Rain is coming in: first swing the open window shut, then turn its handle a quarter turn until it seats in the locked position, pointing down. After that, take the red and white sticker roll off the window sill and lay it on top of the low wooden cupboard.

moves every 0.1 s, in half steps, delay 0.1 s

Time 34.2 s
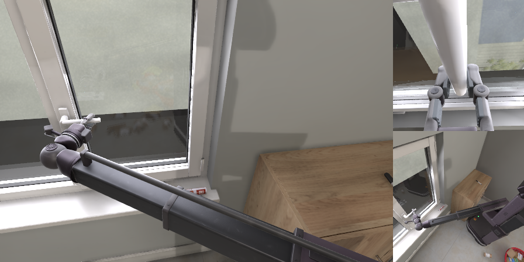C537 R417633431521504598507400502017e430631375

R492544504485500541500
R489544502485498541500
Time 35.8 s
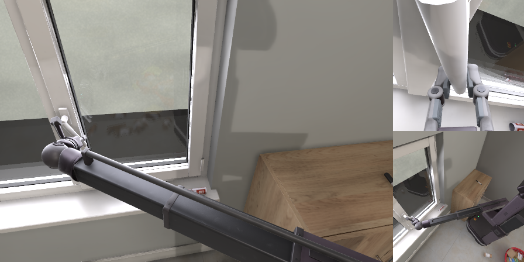C537 R402653428491546588591468526016e429632376

R452508494490498537500
R458504493493498530500
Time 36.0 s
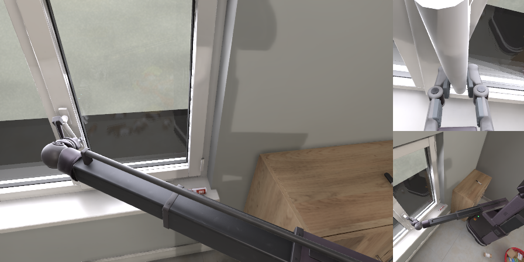C537 R399654428485547587595482526016e429632376

R466502495496498519500
hold
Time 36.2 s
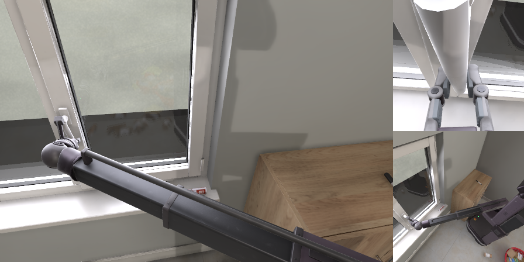C537 R397655427481548586596491526016e429632376

hold
hold
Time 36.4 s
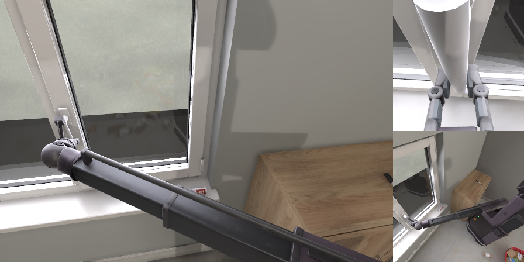C537 R396655427480548586596492526016e429632376

R474500498497498510500
R470500497495498516500
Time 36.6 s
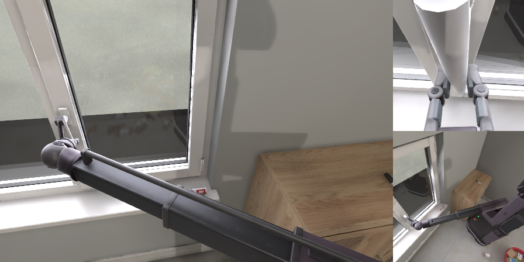C537 R396655427479548585596494526016e429632376

R468500496
R470500497
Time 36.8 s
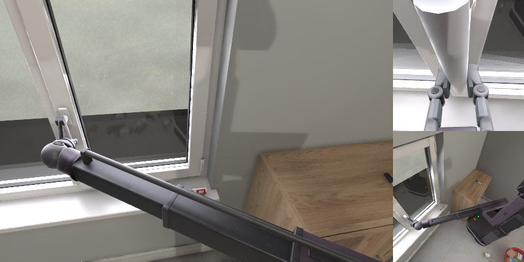C537 R395655427478548585597499526016e429632376

R471500496
hold
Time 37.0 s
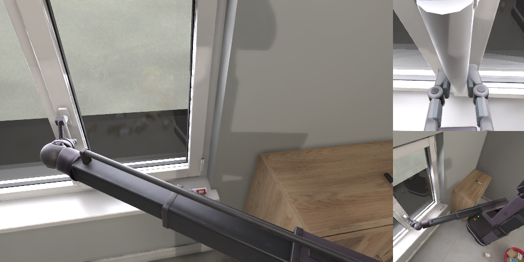C537 R394655427478548585597499526016e429632376

hold
R488500499502496501536
R502500501
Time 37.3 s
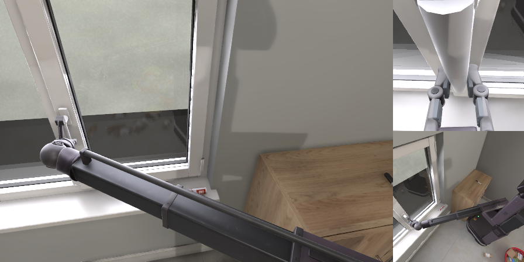C537 R394655427477548585597499526017e429631376

R509500502
hold
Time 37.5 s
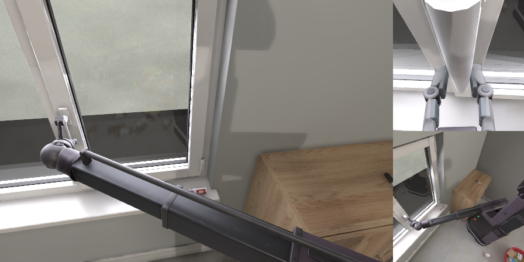C537 R395655427476548585596500527033e430631377

hold
hold
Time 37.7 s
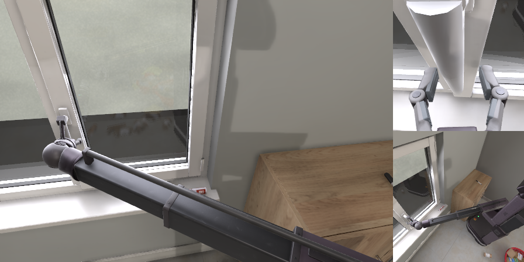C537 R395655427476548585596500527052e430631376

hold
hold
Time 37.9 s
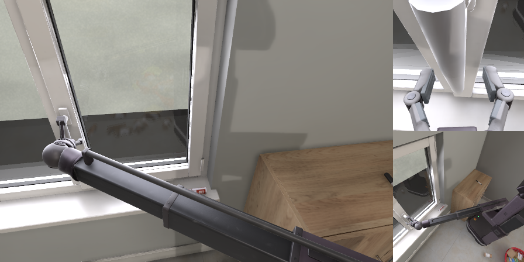C537 R395655427476548585596500527052e430631376

hold
R510502480499502502500
R521504461496504502500
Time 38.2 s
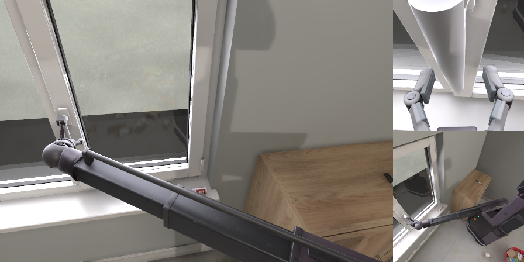C537 R396655425476548585596500527052e431631375

R549510457491512506500
R577518467484520511500
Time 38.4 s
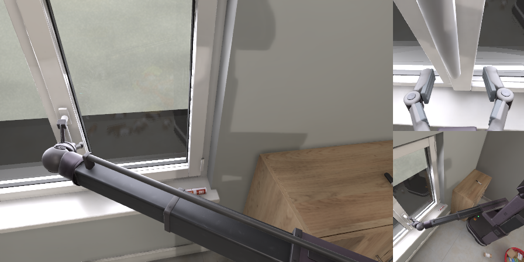C537 R400656420479550584597503523052e434631371

R588524483480526513500
R587526497478528513500
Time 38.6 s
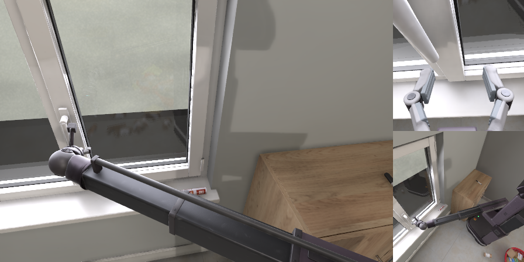C537 R410658418484555582599509514052e441631369

R583528509478528513500
R582526514479528512500
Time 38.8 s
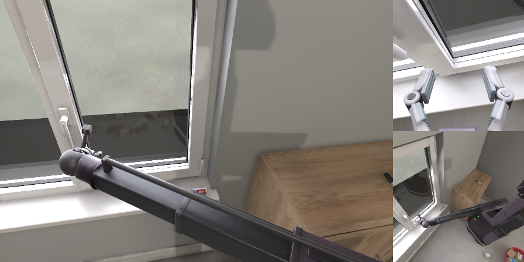C537 R419661419489561579599515502052e448632371

R582524514479530512500
R581524515479530512504
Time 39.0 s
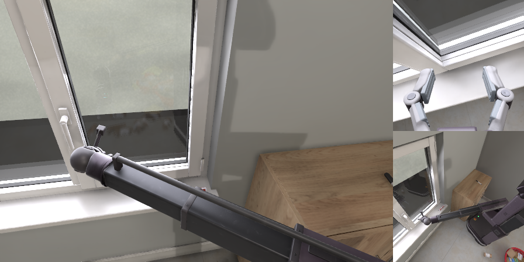C537 R428664421495566575598519490052e454631374

R580524517479528512500
R580524517479528512507
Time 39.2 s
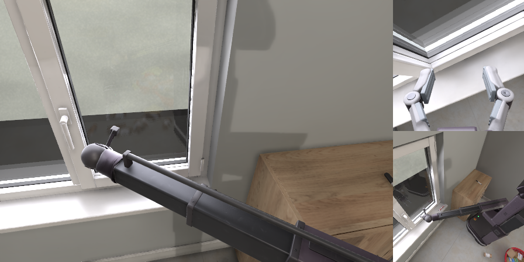C537 R437667422499572570595522478056e460631378

R578522518479530512500
R578522518480530510503
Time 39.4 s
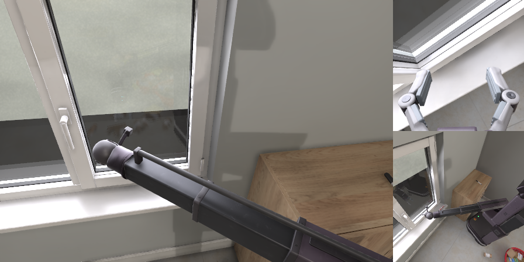C537 R445669424503577564591524466059e466631382

R578522518480530510500
R578522518480530510503
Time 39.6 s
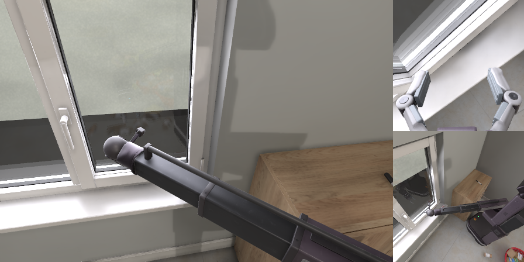C537 R454671426507582557586525454062e472632386

R578518518480528513500
R577518520480528513503
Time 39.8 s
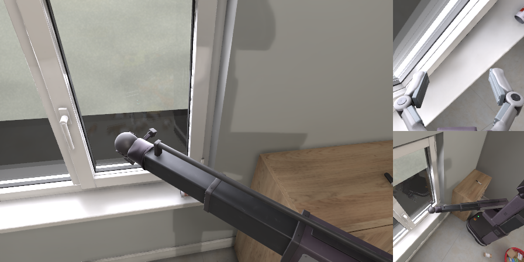C537 R462674428509586550579525444065e479632390

R576518519480530510500
R574516518480530510503
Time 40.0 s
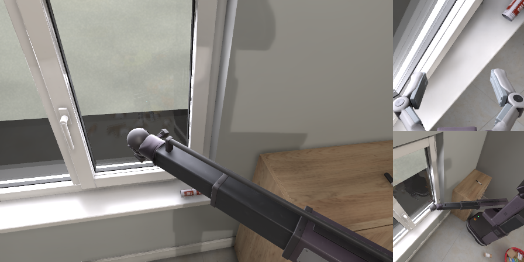C537 R470675430510590542571523434067e486632395

R576514519480530510500
R576512519479530512500
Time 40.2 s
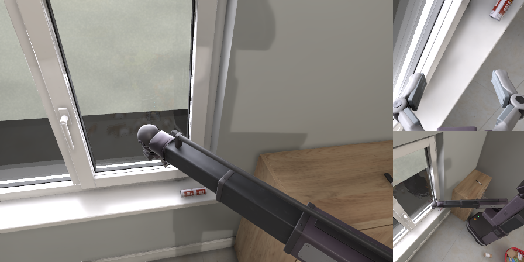C537 R479677432511593535562521424070e493632400

R574512518479528512500
R574510518480528513500
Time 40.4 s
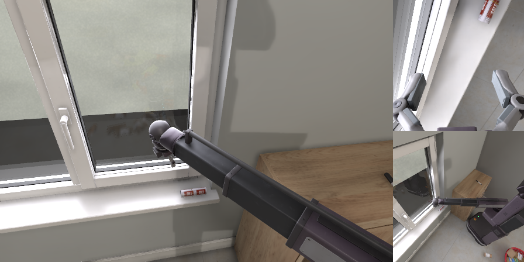C537 R487678434510596526553517417070e501631405

R574510518482528511500
R574508518480528510500
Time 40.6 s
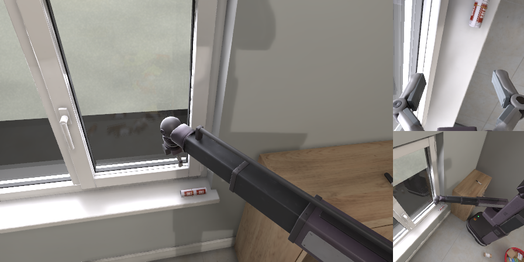C537 R495679436508598518543513411070e510631410

R572506516479528512500
R569504514480528513500
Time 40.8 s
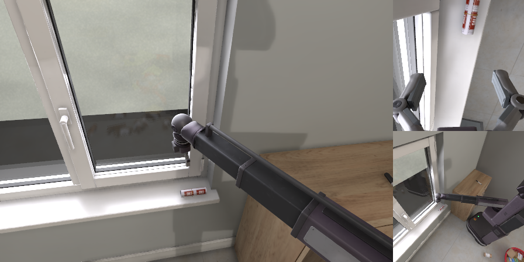C537 R503680438505599510532507406070e518632415

R557502510483522510500
R541500508488516506500
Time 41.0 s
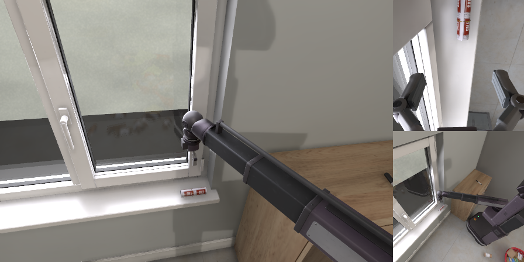C537 R509680439501600503524502403070e525632419

R521500506493510502500
hold
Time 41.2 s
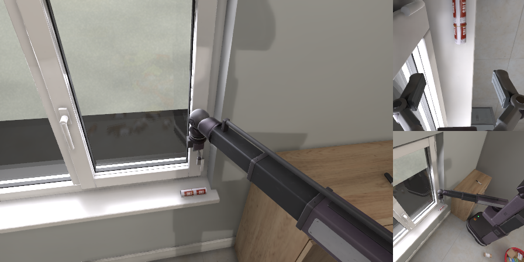C537 R512680440500600500520500402070e528632421

R500500500500500500500
hold
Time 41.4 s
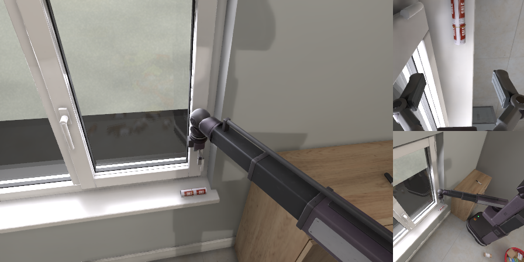C537 R512680440500600500520500402070e528632421

hold
R500506500
R500516500e498516499
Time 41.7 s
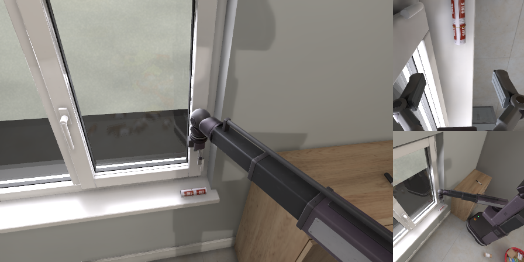C537 R512680440500600500520500402070e528632421

R500528500e500528500
R500540500e500538500
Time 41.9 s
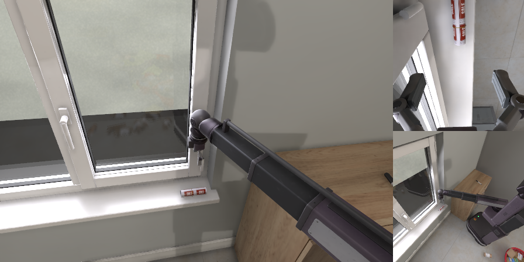C537 R512683440500600500520500402070e528635421

R500550500e500544500
R500560500e500546500
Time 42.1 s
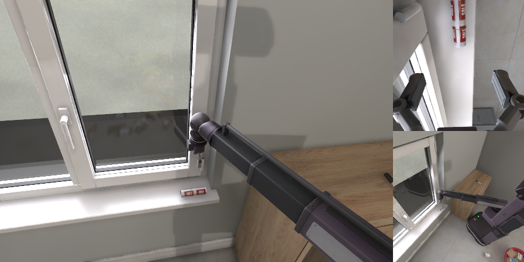C537 R512687440500600500520500402070e528640421

R500558500e500544500
R500556500e500544500
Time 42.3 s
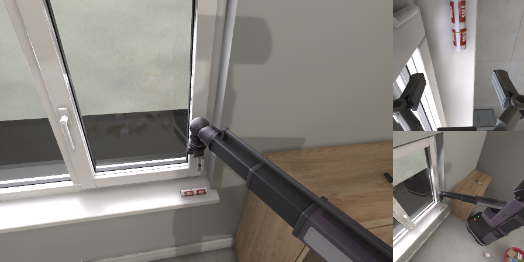C537 R512692440500600500520500402070e528645421

R500558500e500544500
R500558500e500544500
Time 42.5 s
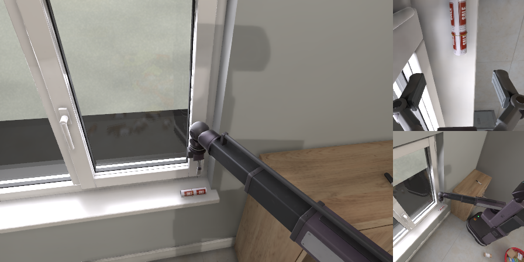C537 R512697440500600500520500402070e528650421

R500556500e500544500
R500558500e500544500
